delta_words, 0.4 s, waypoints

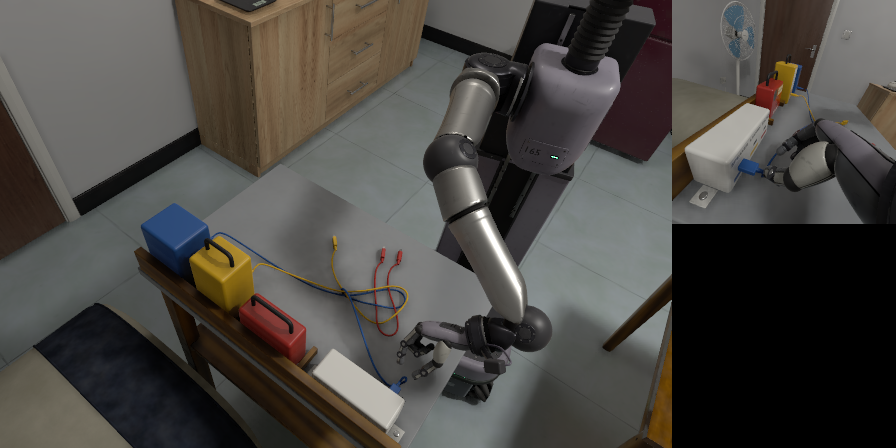R 176 716 343, -48 79 -39, -71 -8 70, 10, tips 13 23 105, 13 56 105, 6 37 62, -8 34 55. Base. Camera 788, 5 73 68, 100 -7 0

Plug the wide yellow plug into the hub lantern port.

R right 16 up 33 away 22 tipaway 0 open 1t500500500i500501500r500500499 B500500500
